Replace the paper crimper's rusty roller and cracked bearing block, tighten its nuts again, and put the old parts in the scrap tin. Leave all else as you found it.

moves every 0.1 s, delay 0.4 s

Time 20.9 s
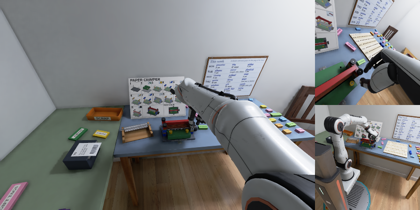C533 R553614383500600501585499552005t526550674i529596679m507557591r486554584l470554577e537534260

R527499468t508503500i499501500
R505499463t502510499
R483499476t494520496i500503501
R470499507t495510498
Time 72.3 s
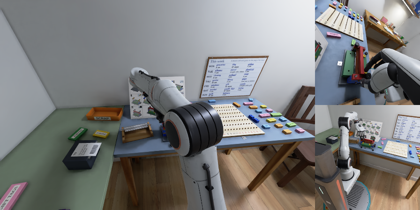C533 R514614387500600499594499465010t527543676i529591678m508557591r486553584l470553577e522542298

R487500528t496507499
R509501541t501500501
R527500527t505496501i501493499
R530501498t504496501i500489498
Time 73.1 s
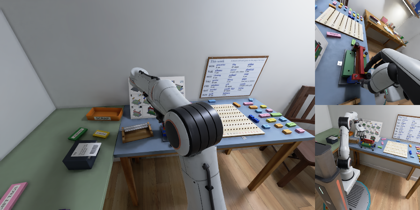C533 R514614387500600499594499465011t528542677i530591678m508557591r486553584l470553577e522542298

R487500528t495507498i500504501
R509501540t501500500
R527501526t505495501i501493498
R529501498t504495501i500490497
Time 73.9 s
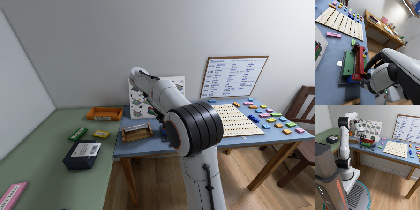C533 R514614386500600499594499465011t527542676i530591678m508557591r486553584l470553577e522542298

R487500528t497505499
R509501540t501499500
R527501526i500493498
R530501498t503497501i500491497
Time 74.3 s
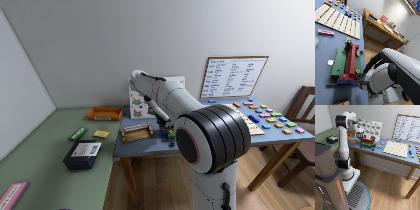C533 R509613377500600501594501466011t528540677i530588677m508557591r486553584l470553577e521540292

R515498472i501494498
R490498459t501499500i501498500
R474499473t495507498i500503501
R472500501t491518495
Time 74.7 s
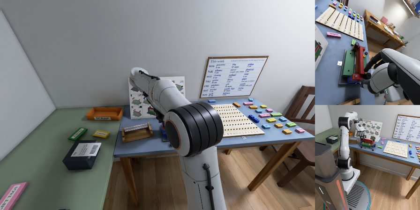C533 R514614386500600499594499465011t528542677i529591678m508557591r486553584l470553577e522542297

R487500529t497505499i499503501
R509500540t501498501
R527500525i501492499
R530501498t502496501i500490498
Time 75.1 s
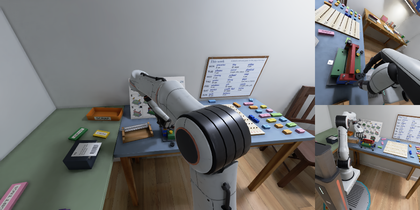C533 R509613376500600501594501466011t528541677i530589677m508557591r486553584l470553577e522540292

R514498472i501494498
R491498459t501499500i501498499
R474499473t495507499i500503501
R472500499t493517497i500505501
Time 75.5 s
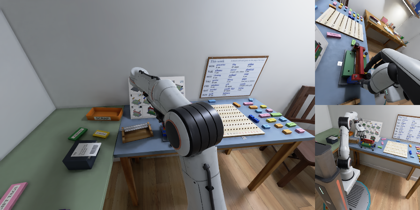C533 R514614387500600499594500465011t528542677i529591678m508557591r486553584l470553577e522542298

R491501514t498505499
R513501517t501499500
R516499511t503495501i500501501
hold
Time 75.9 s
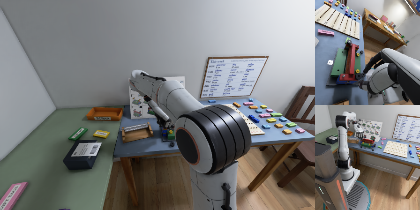C533 R508613377500600501594500466009t527543677i530589678m508557591r486553584l470553577e522540292

hold
hold
R502499503t493497500i494502500m501505515r500502507l500502507
R503499506i492503500
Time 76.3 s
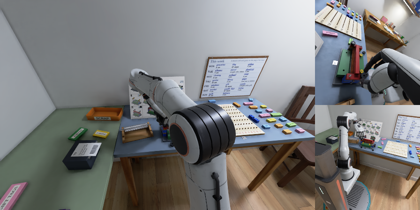C533 R511613382500600500594500466012t528541677i530592678m508557591r486553584l470553577e522541295

R502500504
Ri498502500r500501502
Ri498500500r500501502l501500501
hold
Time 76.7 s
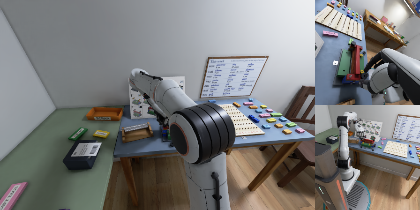C533 R512613383500600500594500466017t523539677i525594679m509561603r486555590l470555582e521541296

Ri499500499r500501502l500500501
hold
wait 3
R501498499
hold
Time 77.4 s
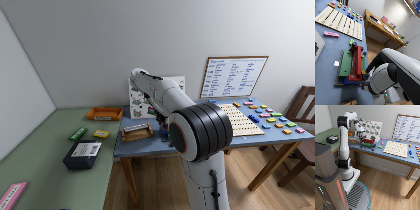C533 R512614383500600500594500466019t522538677i522595678m509562606r486557594l470555585e521542296

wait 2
Rt500505500i500497501
R501500500
Rt500505500i500495500
Rt499505500i500493500
Rt499504500i500493500
Rt500501500i501494500
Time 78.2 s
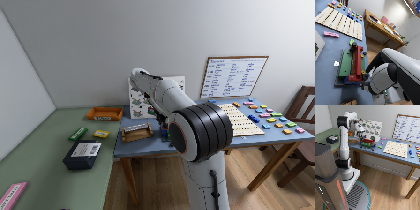C533 R512613383500600500594500466016t522541677i522594678m509562606r486557594l470555585e521542296

Rt500502499i500496499
Rt501508498i501492498m500500498r500501498l501501498
Rt501513496i501489496m500499495r500500496l501501496
Rt501514496i502487496r500500496
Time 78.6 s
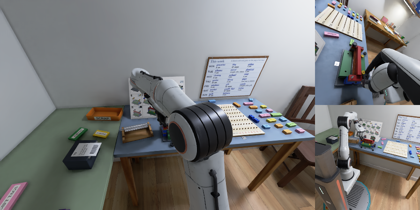C533 R512613384500600500594500466009t521545677i522587679m509562606r486557594l470555585e521542296

Rm500500495r500500496l501501496
Rm500500495r500500496l501501496
Rr499500496
Rm500500496r499501496l500500497
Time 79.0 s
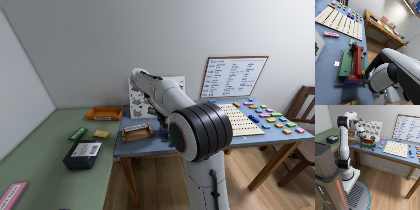C533 R512613384500600500594500466007t522546676i522586678m509562602r486557590l470556581e521542296

Rm500500496r500501496l500500497
hold
Rm500500496r500501497l500501497
hold
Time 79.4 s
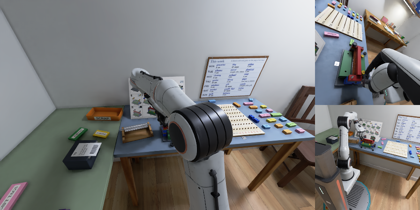C533 R512613384500600500594500466007t522546676i522586678m509562597r486557585l470557577e521542296

Rm500501496r499502498l500501498
hold
hold
R501499499500493500500m500501499r500502499l500501499
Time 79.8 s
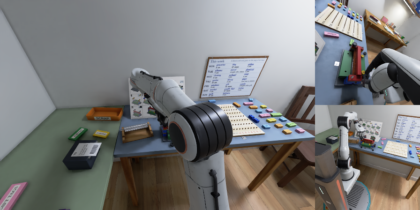C533 R512613384500600500594500466007t522546676i522586678m509562592r486558581l470558574e521542296

R501498499500486500500
R501497499500483500500
R501497499500482500500
R501497499501482500500
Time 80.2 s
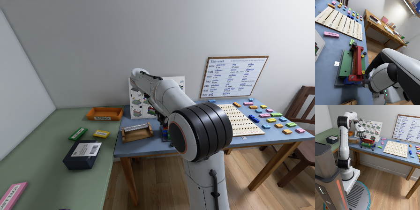C533 R512614384500600500595500470008t521546676i522586678m509564589r486560580l469559573e522541295

R501497499501482500500
R501496499501482500500
R501494499500484500500
R501491499500490501500
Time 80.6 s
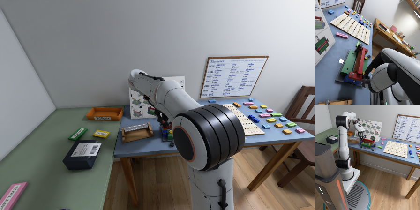C533 R512613384500600499600500496008t521546676i522586678m509564589r486561579l469560572e524538288

R502489499
R507488497501500500500
R513488495
R524492490500502500500
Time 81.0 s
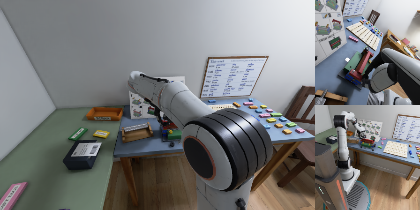C533 R512611384500600499598500518008t521546676i522586678m509564589r486561579l469560572e527536281

R533496486
R540498484500502500500
R544499482500502500500
R546500481500503499500
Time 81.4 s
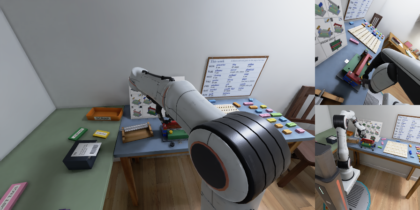C533 R518606381500600500598500518008t521546676i522586678m509564589r486561579l469560572e530535277

R546503482500503499500
R537516486500503499500
R525532490
R512541495500502498500
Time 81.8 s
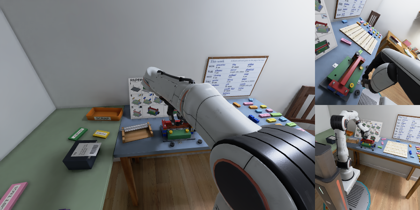C533 R533606375499600500599501516008t521546676i522586678m509564589r486561579l469560572e536534266

R504544498500503499500
R500539500
R500531499
R500523499
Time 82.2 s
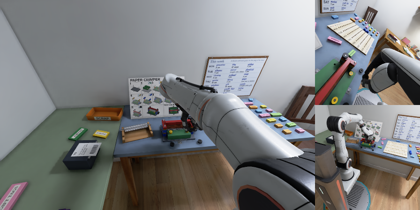C533 R548618370499600500599501512008t521546676i522586678m509564589r486561579l469560572e537534262

R500517499
R500510500
R500505500
hold
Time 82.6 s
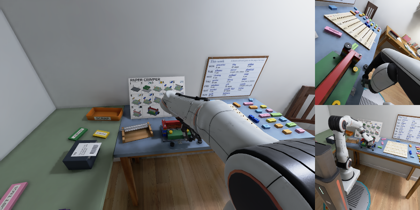C533 R548632370500600500599500510008t521546676i522586678m509564589r486561579l469560572e536534266

hold
hold
Rt501506498i501494498
Rt500499500i500499500
